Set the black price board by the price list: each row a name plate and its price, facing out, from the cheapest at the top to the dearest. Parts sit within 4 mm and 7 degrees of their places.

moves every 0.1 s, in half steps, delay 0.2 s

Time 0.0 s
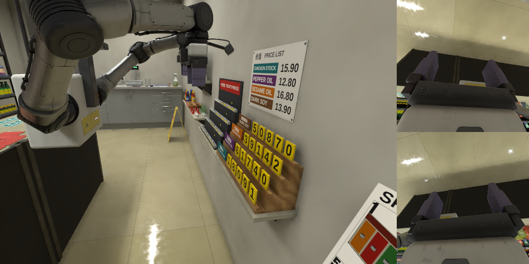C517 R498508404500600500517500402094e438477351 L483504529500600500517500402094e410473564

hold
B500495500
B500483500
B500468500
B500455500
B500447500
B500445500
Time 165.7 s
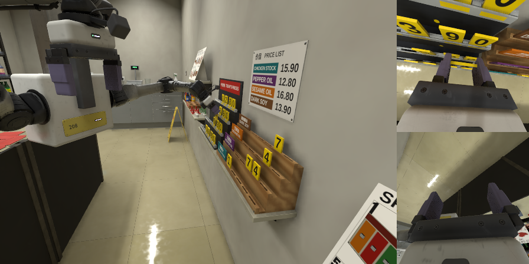C517 R449508344500600500462500407094e369477332 L529556534566574511517500401045e440526589

L492482603
L494482603
L504484601
L519486591
L538494561
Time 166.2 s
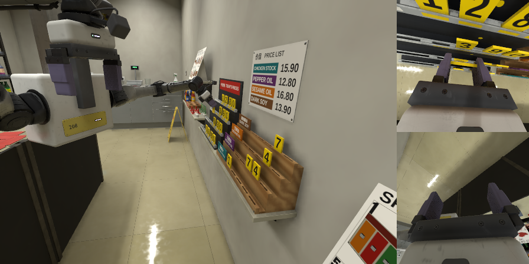C517 R449508344500600500462500407094e369477332 L527551562566575511517500401045e427533597

L549502528
L537514507
L515520501
L502514499
hold
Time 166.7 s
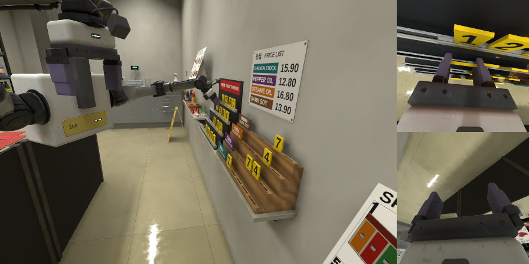C517 R449508344500600500462500407094e369477332 L536552574566574512517500402045e430532596

hold
hold
hold
hold
L500510500
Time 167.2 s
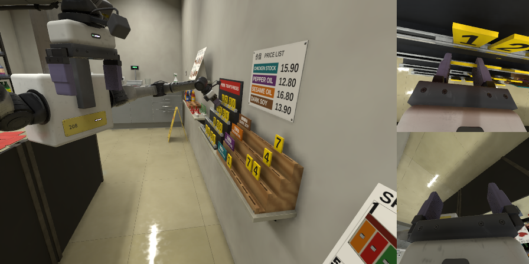C517 R449508344500600500462500407094e369477332 L536553574566574512517500402045e430532596

L500518500
L500522500500502500500
L499522498
L500520500
L500516500
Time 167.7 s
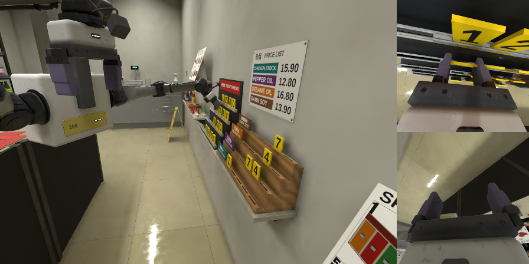C517 R449508344500600500462500407094e369477332 L536556574566574511517500401045e429533596

L500510500
hold
hold
L500502500501500502510
L500502500501500502505
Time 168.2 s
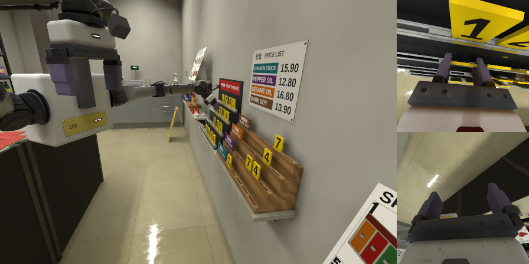C517 R449508344500600500462500407094e369477332 L536559574566574511517500401045e429533596

hold
R500500500
hold
hold
hold
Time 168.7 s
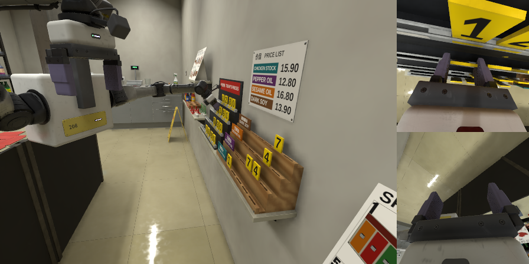C517 R449508344500600500462500408094e369477332 L536560574565575511517500401050e429533596

hold
L487484499
L471468492
L462464472
L464470450
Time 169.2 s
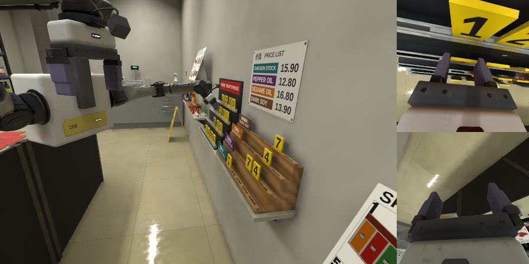C517 R449508344500600500462500407094e369477332 L533556573565575511517501401050e428533597

L480494424
L494518406
L502530399
L502530399e549478471
L502530399e552474468
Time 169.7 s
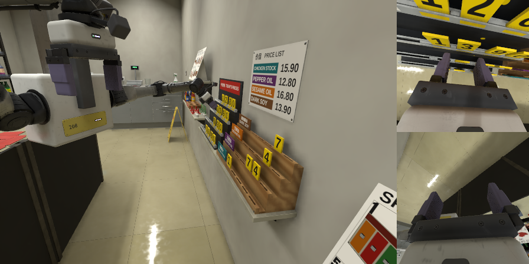C517 R449508344500600500462500407094e369477332 L529556552565575512517501401050e432531594

L502530399e556472462
L503530401e560476456
L503528401e561476451
L502530399e561478447
L502530399e564482437
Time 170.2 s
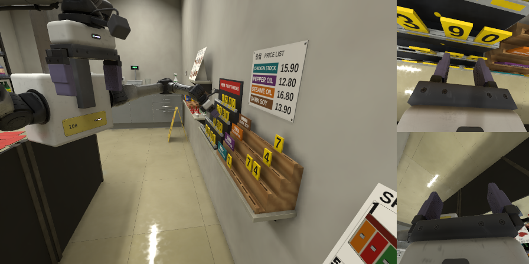C517 R449508344500600500462500407094e369477332 L529564525565575512517501401050e448524583

L502530399e564486431
L501530399e560490428
L501530399e558492422
L503530401499500498500e554494417
L503528401
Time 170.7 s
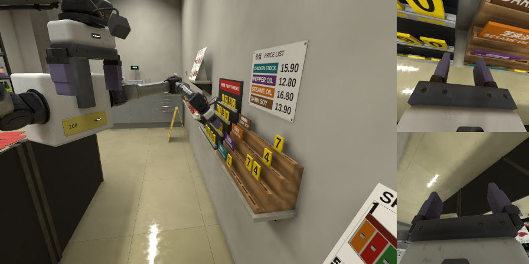C517 R449508344500600500462500407094e369477332 L530572498565575512517501401050e465521564

L502528399
L501528399
L502530399e537506405
L503530401
L502530403
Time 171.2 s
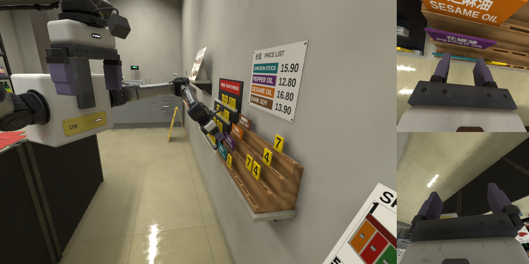C517 R449508344500600500462500407094e369477332 L531580470566574512517500401050e477522540

L503528411
L505528428
L511526451e506514448
L513522472e504512464
L508514488e501504485
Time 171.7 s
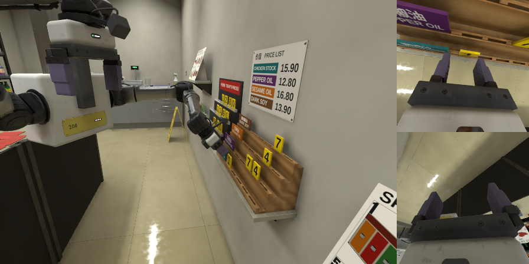C517 R449508344500600500462500407094e369477332 L532588449566574512517500401050e482527519

L503504497e500502496
hold
hold
hold
hold
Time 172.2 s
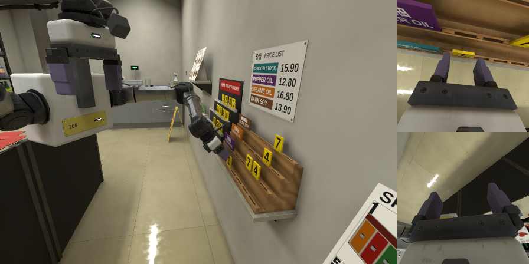C517 R449508344500600500462500407094e369477332 L533590448566574511517500401050e482528516

L512514504
L526526505
L526528505
L518522504498500501500
L511514502
L507508502
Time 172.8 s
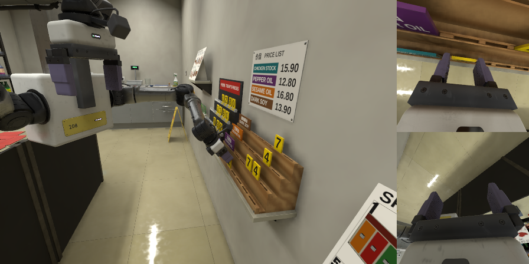C517 R449508344500600500462500407094e369477332 L538594449566574511517500401050e482532516

L504504500
hold
hold
L499500498500500500488
hold
L500500500
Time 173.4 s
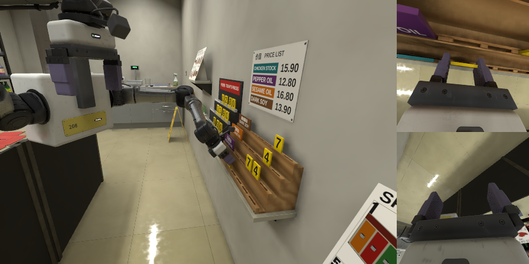C517 R449508344500600500462500407094e369477332 L539596449566575511517500401050e482533515

hold
hold
hold
L500498500
L500490500
L500482500500500500490
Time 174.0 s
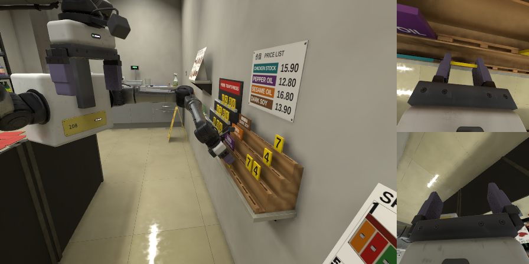C517 R449508344500600500462500407094e369477332 L539596449566575511517500401045e482533515

L500474500
L500472500
L500482500e500486500
Le500490496
L500500500
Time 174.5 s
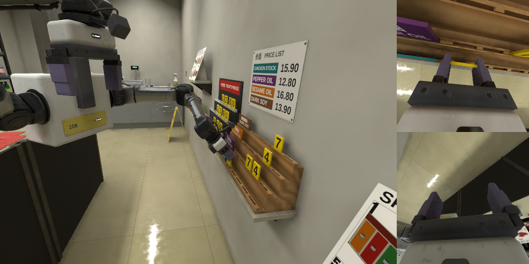C517 R449508344500600500462500407094e369477332 L539590449566575511517500401045e482529516

hold
hold
hold
L486488497
L470476499
L453472516
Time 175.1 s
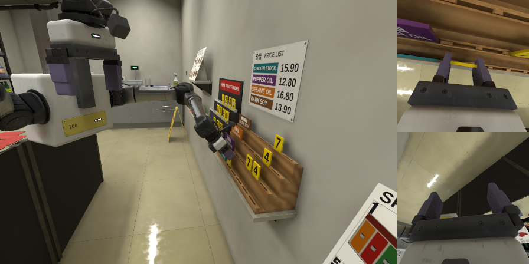C517 R449508344500600500462500407094e369477332 L539590449566575511517500401045e482528516

L447478541
L459482573e487480580
L477484598e480480595
L488484609e473486604
L490484611e466492607
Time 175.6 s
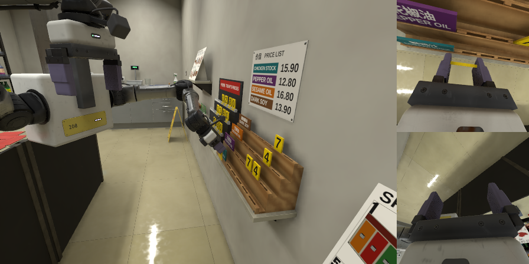C517 R449508344500600500462500407094e369477332 L528584459566574511517499401045e479523533

L490484611e459494605
L490484609e453500601
L490484609e447504597
L490486609e441506593
L490486609e434508591
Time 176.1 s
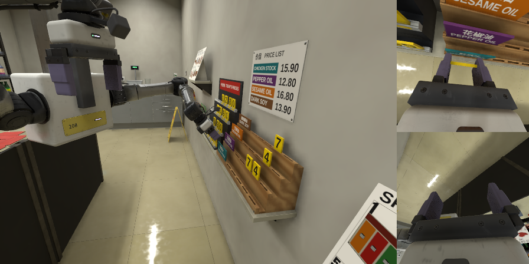C517 R449509344500600500462500407094e369477332 L525579489566575511517499401045e467523561

L490484609e428514587
L490484609e422518583
L490484611e419522575
L490484609
L492484608502498499500
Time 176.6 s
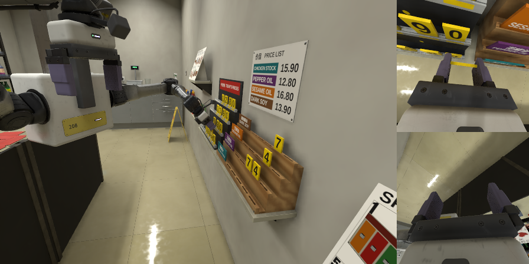C517 R449509344500600500462500408094e369477332 L522575519566575511517499401045e447527584

L492484608
L490482609
L490482609
L492484608
L502486606
